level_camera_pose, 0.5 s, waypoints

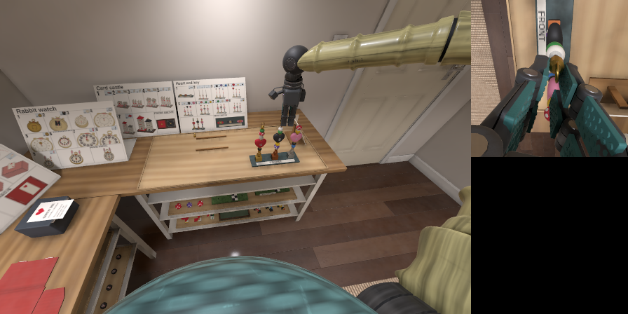R 219 404 620, 8 100 -1, 15 0 99, 13. Base. Head -7 45. Camera 651, 0 71 71, 100 0 0
R555601405508600499515500599013 B500500500 E500500

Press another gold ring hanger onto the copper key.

R555603405508600499515500599000
